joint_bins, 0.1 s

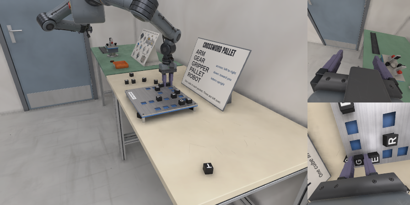R joints 66 67 -99 105 -62 -16 34, 375 -379 896, 0 0 -100, -100 -1 0, 31. L joints -66 -9 44 143 37 -49 36, 0 636 1109, 0 91 -42, 100 0 -1, 94. Torso joints 543. Base. Camera -100 -1391 1324, 32 84 -45, 93 -36 -2

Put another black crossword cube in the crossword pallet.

132 132 131 134 121 130 131 83 128 128 128 128 128 128 128 255 128 128 128 128
